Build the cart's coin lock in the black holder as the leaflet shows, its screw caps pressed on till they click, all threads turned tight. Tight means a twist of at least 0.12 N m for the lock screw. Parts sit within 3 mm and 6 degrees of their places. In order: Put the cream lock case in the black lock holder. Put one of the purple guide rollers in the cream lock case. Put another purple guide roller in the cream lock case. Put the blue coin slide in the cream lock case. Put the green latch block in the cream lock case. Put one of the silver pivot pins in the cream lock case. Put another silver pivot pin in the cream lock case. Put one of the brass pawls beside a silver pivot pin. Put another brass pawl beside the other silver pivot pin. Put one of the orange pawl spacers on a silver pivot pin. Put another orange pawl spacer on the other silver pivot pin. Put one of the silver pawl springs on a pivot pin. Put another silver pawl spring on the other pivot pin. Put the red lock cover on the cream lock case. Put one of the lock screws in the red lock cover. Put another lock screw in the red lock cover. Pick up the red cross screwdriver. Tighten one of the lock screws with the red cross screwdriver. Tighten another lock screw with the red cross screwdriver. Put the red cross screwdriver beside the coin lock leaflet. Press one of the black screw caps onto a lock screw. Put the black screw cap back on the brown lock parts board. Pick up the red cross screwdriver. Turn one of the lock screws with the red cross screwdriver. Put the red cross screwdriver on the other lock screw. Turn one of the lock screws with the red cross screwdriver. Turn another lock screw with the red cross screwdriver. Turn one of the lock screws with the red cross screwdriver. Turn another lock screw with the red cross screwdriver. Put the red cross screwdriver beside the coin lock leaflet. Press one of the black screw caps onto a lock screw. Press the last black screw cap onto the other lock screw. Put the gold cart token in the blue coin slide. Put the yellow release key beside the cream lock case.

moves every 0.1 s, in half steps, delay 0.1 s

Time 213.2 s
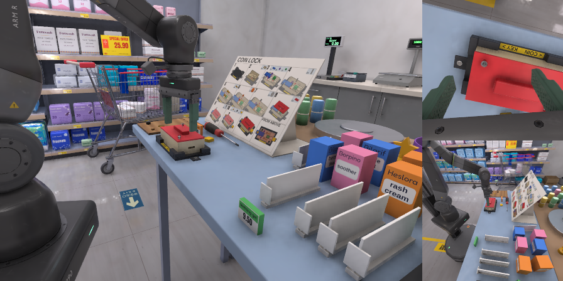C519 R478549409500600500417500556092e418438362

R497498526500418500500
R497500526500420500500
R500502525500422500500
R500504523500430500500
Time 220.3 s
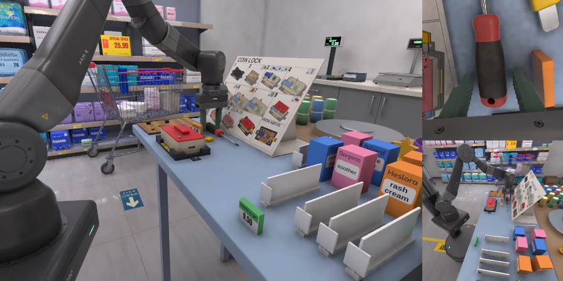C519 R499568461500600500413500450048e443461405

hold
hold
R499498498500502500460
R499498498500502500460
R498498499500500500460
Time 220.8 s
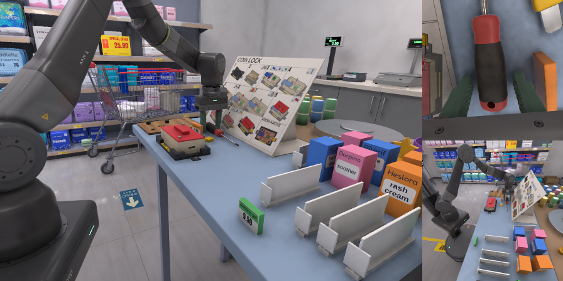C519 R499568461500600500413500451048e443461405

hold
R499498498500500500462
hold
R499486498
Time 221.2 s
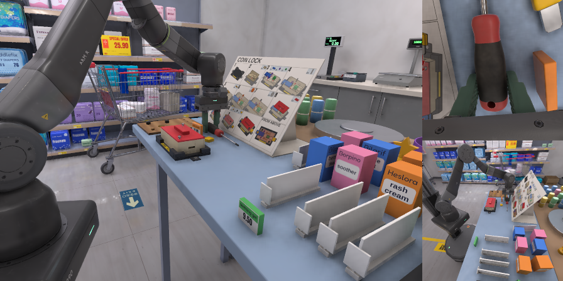C519 R499568461500600500413500451033e443462405

R499468498
R499440498
R499412498
R498394499502500501500
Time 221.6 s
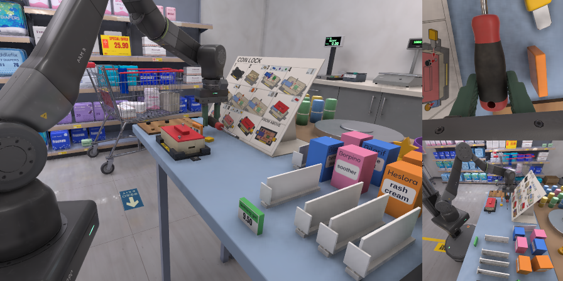C519 R499557461500600500413500451033e441458401

R496388499504500501500
R489390501511500505500
R476396504520500512500
R456416511527500516500
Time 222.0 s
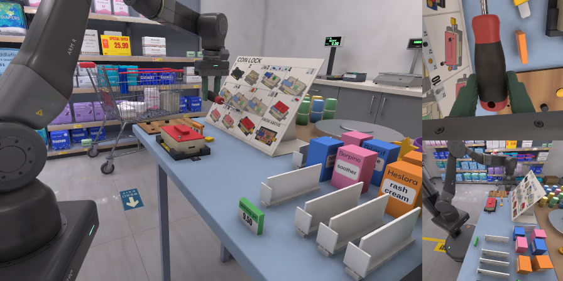C519 R497534462496600508413500451033e437451393

R435440518530500519500
R417464525534500520500
R403484530538500521500
R394496532540500521500
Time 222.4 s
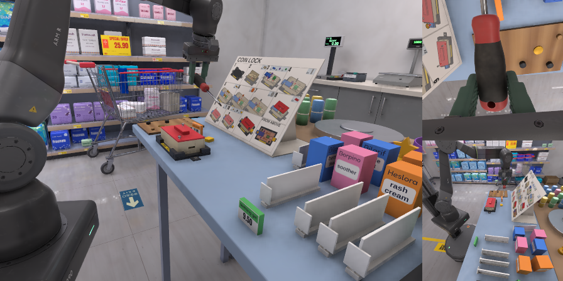C519 R480526467482593532413500451033e429445383

R392502531537500523500
R405508528530500519500
R426518521522500512500
R451536512512500508500
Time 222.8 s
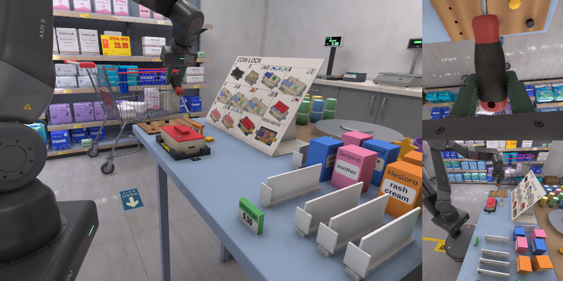C519 R461528474471580552413500451033e423442377

R478554504507500504500
R494558500
R499550498
R501530496
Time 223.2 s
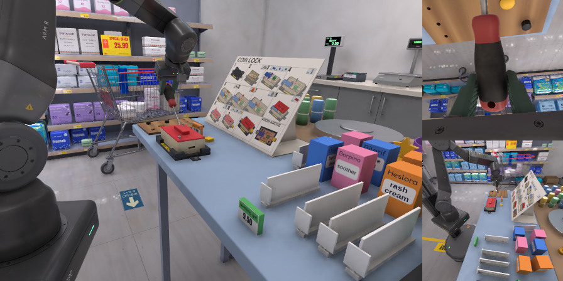C519 R458539475470578555413500451033e425443380

R501514496
hold
R499498498
hold
R503492490497500497500
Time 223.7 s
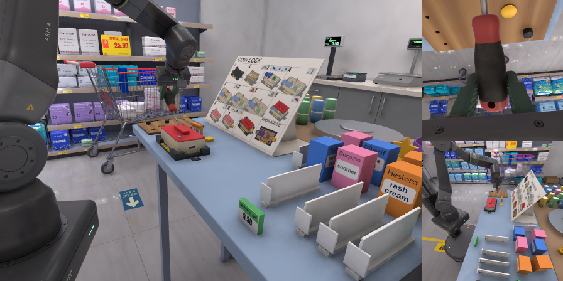C519 R458541474470578555413500451033e426444381

R513484476489500495500
R518476465482500491500
R521474460478500488500
R519472460477500486500
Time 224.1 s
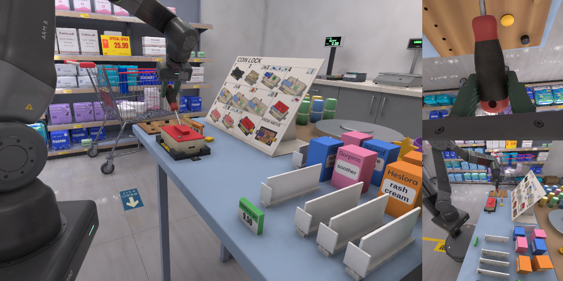C519 R461537469475585546413500452032e424442378

R522470458475500485500
R523472454473500484500
R526474451473500484500
R527478447471500484500
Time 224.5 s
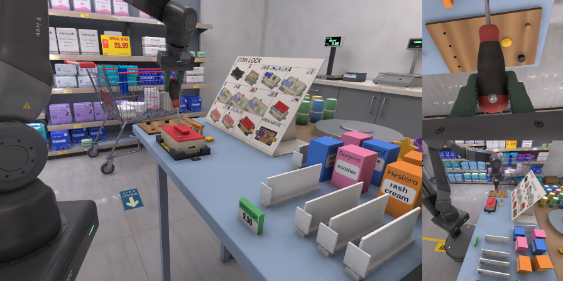C519 R466531459484594529413500452032e421441375

R529482448471500484500
R526486449473500486500
R526488451475500487500
R523492454476500487500
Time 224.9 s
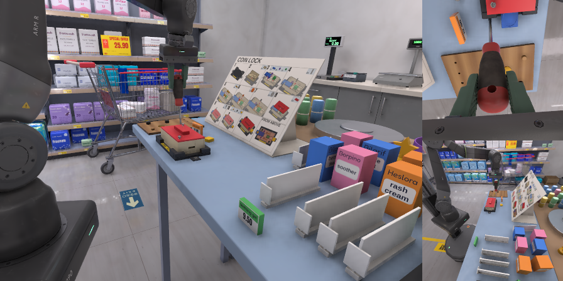C519 R472528449494599510413500452032e420441374

R521496460480500488500
R514498471486500490500
R507498483491500495500
hold
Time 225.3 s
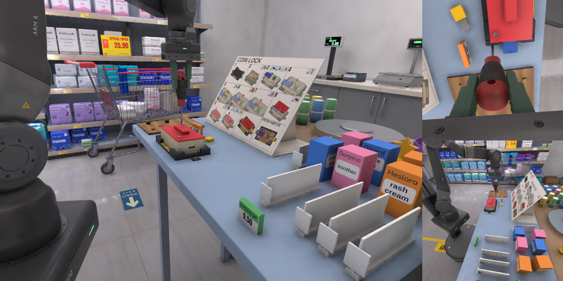C519 R475528443500600501412500452032e420440374

hold
hold
R497490503499496498500
R494478507499486498500
R494464507500462500500
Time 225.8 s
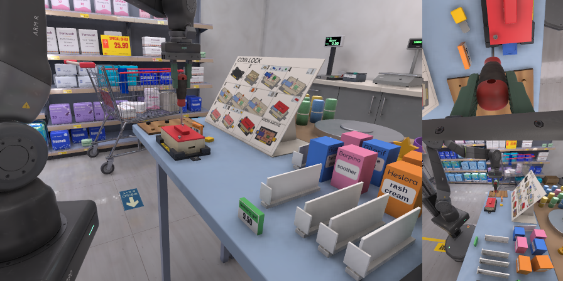C519 R475526444501600500414500450031e420441374

R498456501499436502500
R498452499500414500500
R498452499500404500500
R498456499500406500500
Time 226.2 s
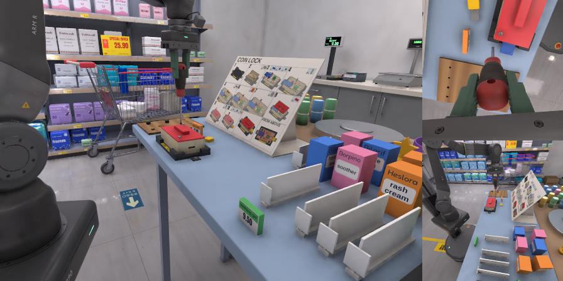C519 R474517445501600499449500414031e419440373

R501462498500414500500
R499470496502430501500
R500476494500446500500
R499482489500456500500
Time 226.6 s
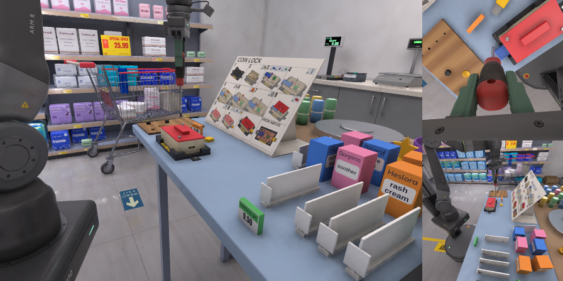C519 R474510445500600500505500400031e418440371

R500488485500458500500
R500492477500452500500
R501496471500446500500
R501502471500448500500
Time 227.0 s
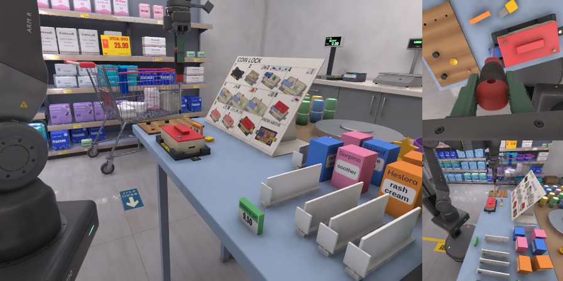C519 R474508442501600500538499408031e417439368

R501508473499454502500
R499514481500460500500
R499518489500468500500
R499514496500482500500
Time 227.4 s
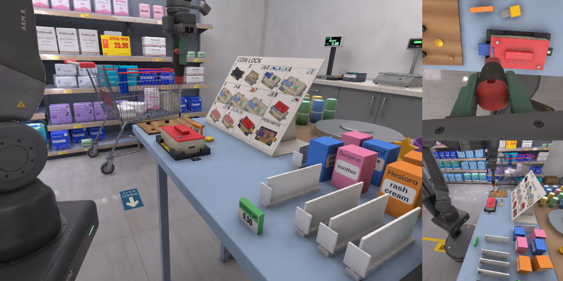C519 R474510437500600500566500425031e416438366

hold
hold
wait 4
R508504492502498501500
R516508488
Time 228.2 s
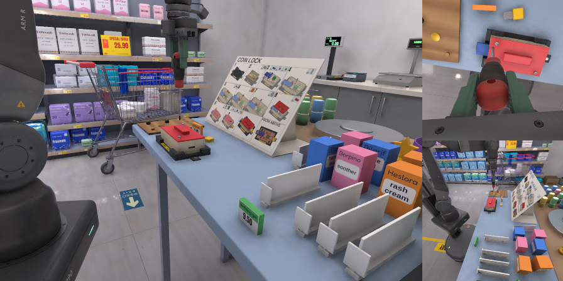C519 R474512437500600500570500428031e417438366

R513512489
R505512497500508500500
R501508498501550498500
R499504498500594500500
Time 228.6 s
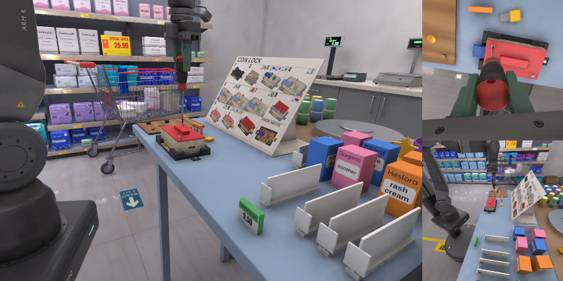C519 R477514436500600500566500425031e417438366

R499504498500616500500
R499502498500620500500
R499502498500620500500
R499502498500620500500
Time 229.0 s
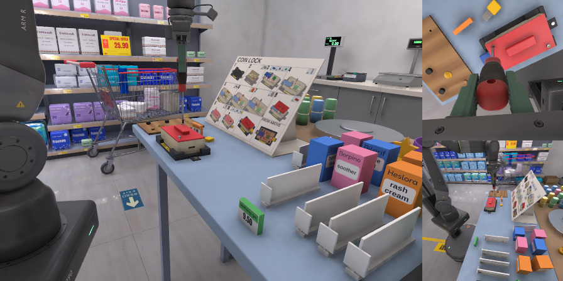C519 R477515436501600500488500401031e417438366

R501504498499622502500
R499504496499622502500
R499504496500620500500
R499504498500620500500
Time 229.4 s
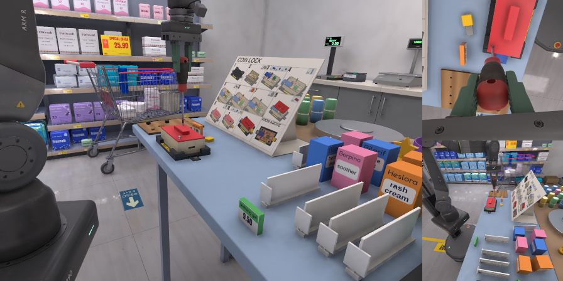C519 R477515435501600500416501446031e417438366

R499504498499622502500
R499504498499622502500
R499504498499620502500
R499504498499620502500
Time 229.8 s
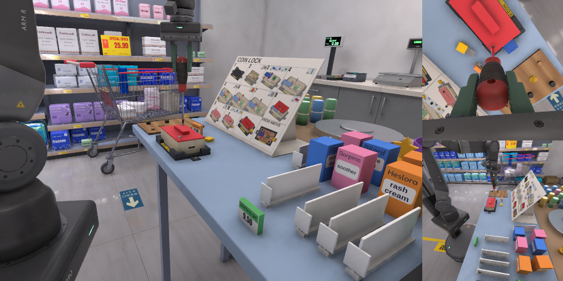C519 R477515435501600500405501532031e417438366

R499504498499622502500
R499504498499622502500
R499504498499620502500
R498504499499620502500
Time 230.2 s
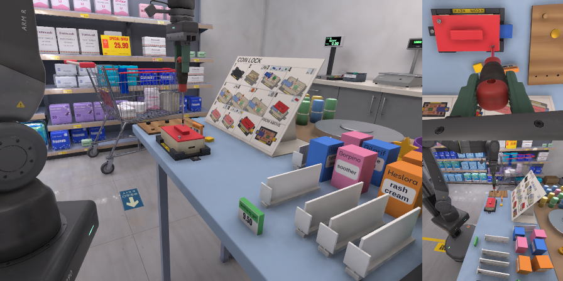C519 R477515435500600500464500593031e417438367

R498504499499622502500
R498504499499622502500
R499504498499620502500
R499504498500620500500
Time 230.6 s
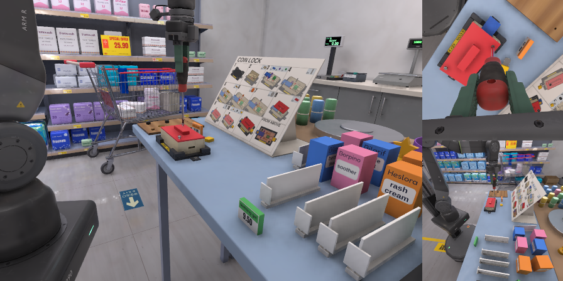C519 R477515436500600500550500587031e418439367

R499504498500622500500
R499504498499622502500
R501504498499620502500
R499504498500612500500
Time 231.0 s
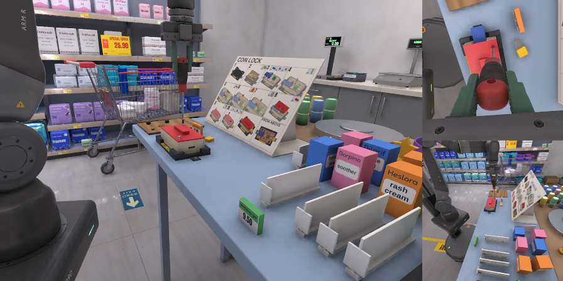C519 R477515436500600501599500516031e417438367

R499504498500572500500
R499504498500528500500
hold
hold
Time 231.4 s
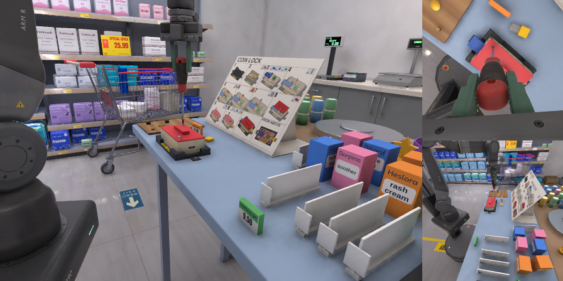C519 R477515436501600501596500473031e417438366

R499492498499496502500
R499484498499486502500
R501486498500446500500
R501496498500404500500
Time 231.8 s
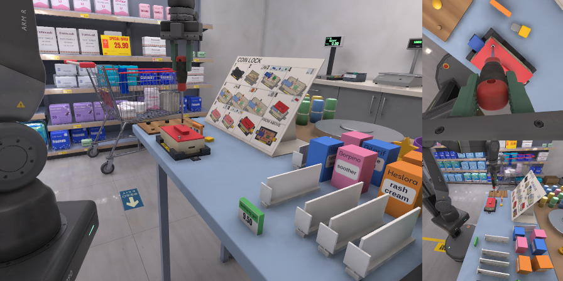C519 R477513436500600500598500482031e417438366

R499500498500384500500
R499500498500380500500
R499498498502378501500
R499500498500378500500
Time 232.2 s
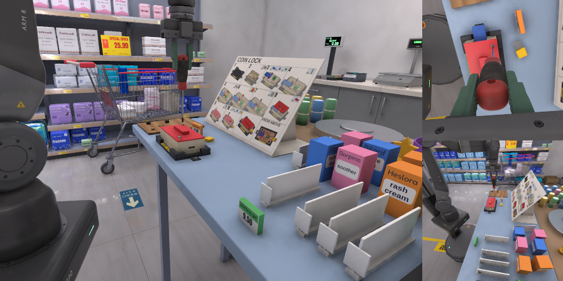C519 R477513436500600500579500562031e417438366

R501498498500380500500
R499498498500380500500
R499498496500380500500
R499500496500378500500
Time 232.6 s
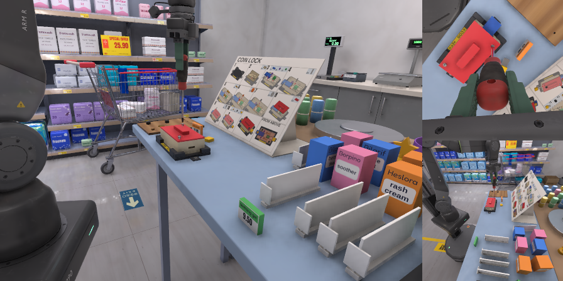C519 R476513436499600500502500600031e417438366

R501500498500378500500
R501500498500378500500
R501498498500378500500
R501498498500380500500
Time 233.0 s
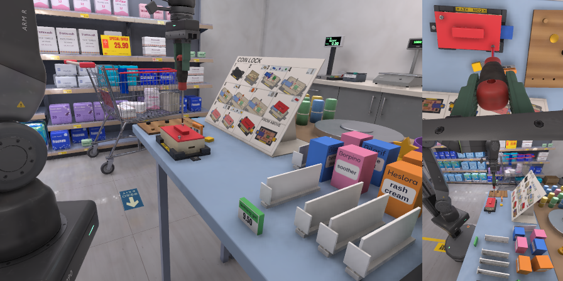C519 R477513435500600499423500564031e417438367

R501498498500380500500
R499500498500378500500
R499500498500378500500
R501498498500378500500
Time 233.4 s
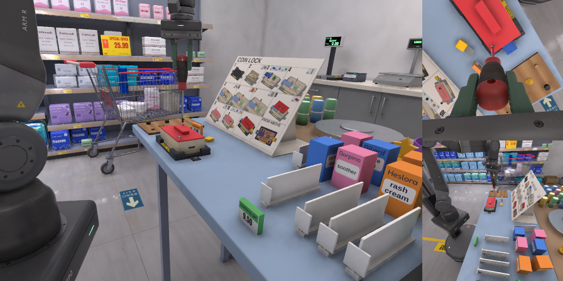C519 R477514435500600499402500480031e417438367

R501498498500380500500
R501498498502380501500
R499500498502378501500
R499500498501388498500
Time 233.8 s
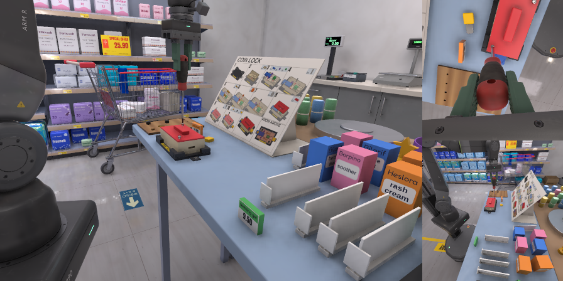C519 R477513436500600500454500411031e417438366

R498504499
R500510500500502500500
R501508498500560500500
R501504496500598500500
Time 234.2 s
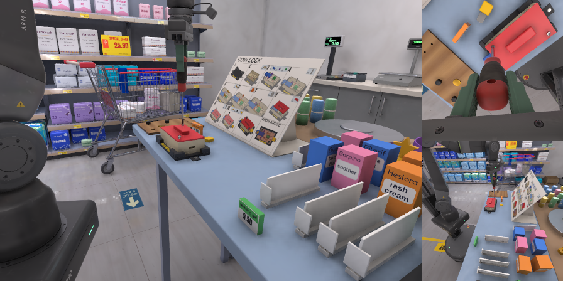C519 R477515436501600500480500402031e417438367

R499504496500616500500
R499504498500620500500
R499504498500622500500
R501504498500622500500
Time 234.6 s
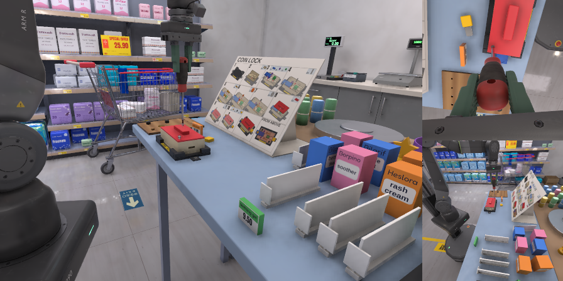C519 R477515436501600500414501449031e417438367

R501504498500622500500
R501504498500620500500
R499504498500620500500
R499504498500622500500
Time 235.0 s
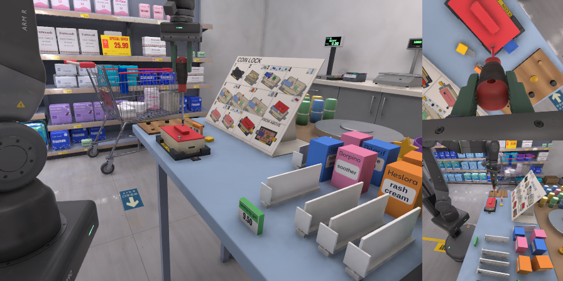C519 R477515436500600499406501533031e418439367

R501504498500622500500
R501504498500622500500
R501504498500622500500
R499504498500620500500
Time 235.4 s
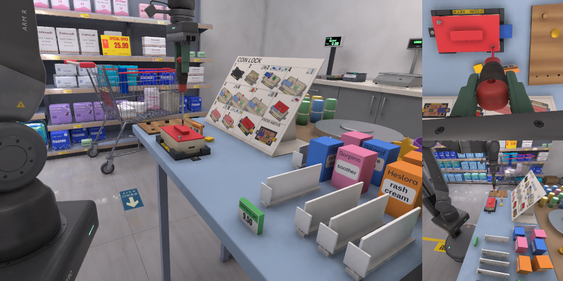C519 R477515436500600499466500594031e418439367

R501504498500620500500
R501504498500622500500
R501504498500622500500
R499504498500622500500
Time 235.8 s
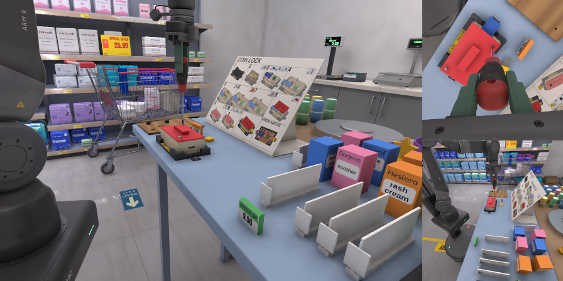C519 R477515436500600500550500586031e418439367

R501504498500622500500
R501504498500622500500
R501504498500620500500
R501504498500612500500
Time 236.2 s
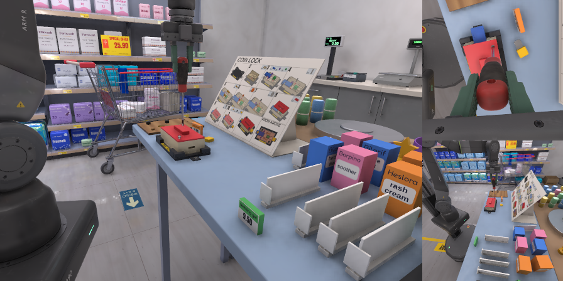C519 R477515436500600500599500516031e418439367

R499504498500572500500
R499504498500530500500
hold
hold
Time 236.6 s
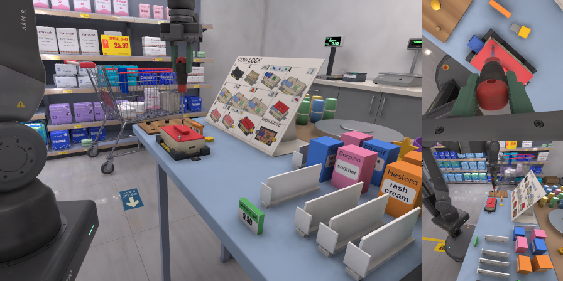C519 R477515436500600501596500473031e417438366

R501494498500498500500
R501484498500486500500
R501486498500446500500
R499496498500404500500
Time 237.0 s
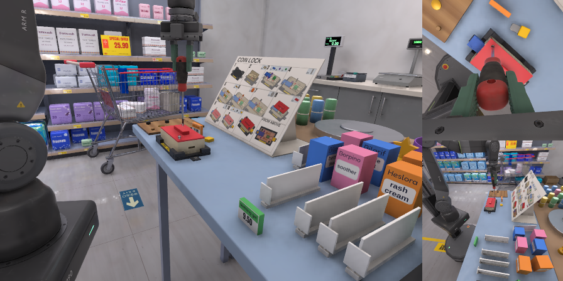C519 R477513436500600500598500482031e417438366

R499502498500384500500
R499500498500380500500
R499498498500380500500
R499498498500380500500
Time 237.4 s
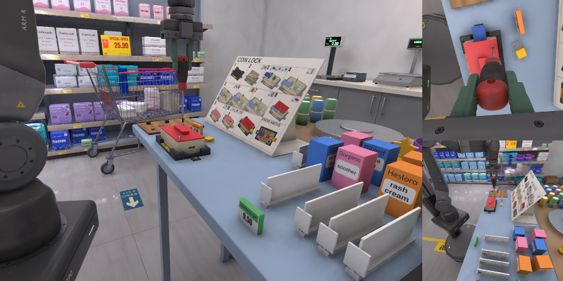C519 R477513436500600500579500562031e417438366

R499498496499378502500
R499500496499378502500
R501500498500380500500
R501498498501380498500
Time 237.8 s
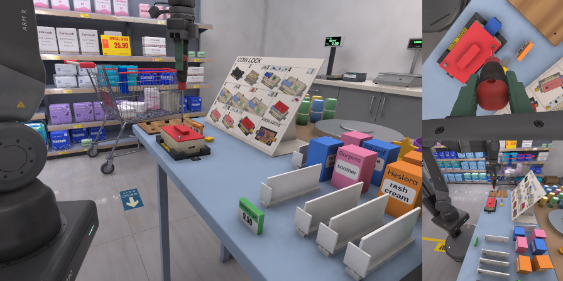C519 R477514436499600500502500600031e418439367

R501498498500378500500
R499498496500378500500
R501500496500378500500
R499500498500378500500
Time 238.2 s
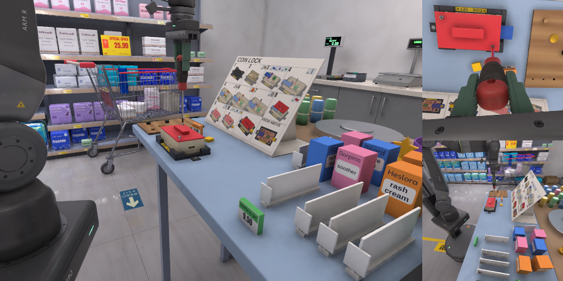C519 R477514435500600499423500564031e417438367

R501500498500380500500
R501498498500380500500
R501498498500378500500
R501498498500378500500
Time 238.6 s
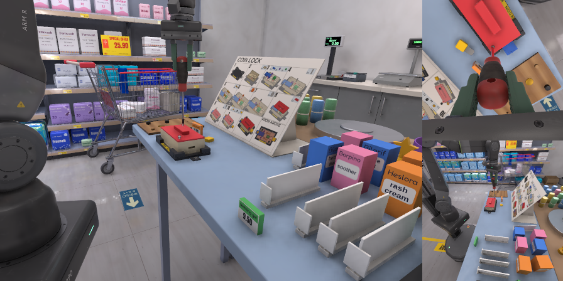C519 R477514435500600499402500480031e418439367

R501500498500378500500
R499500498502380501500
R498498499502380501500
R501498498501388498500
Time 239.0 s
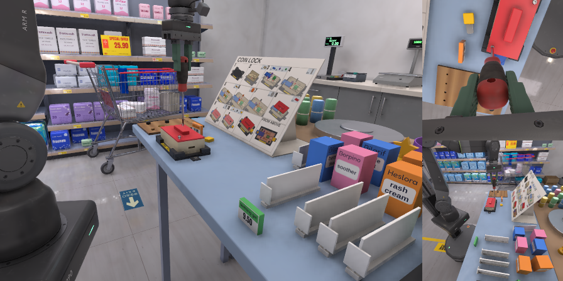C519 R477514436500600500454500411031e417438366

R501504498
R499510498500502500500
R501510498502560501500
R501508498502598501500
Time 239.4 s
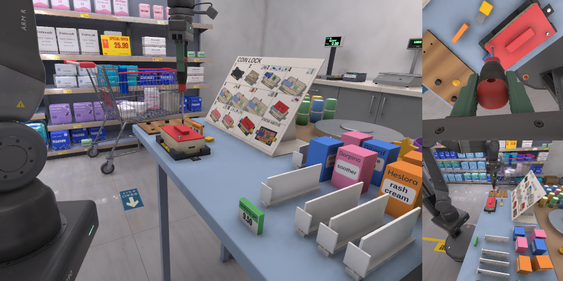C519 R477514435501600500480500402031e417438366

R501508498500618500500
R500508500500622500500
R500508500500622500500
R501508498500622500500
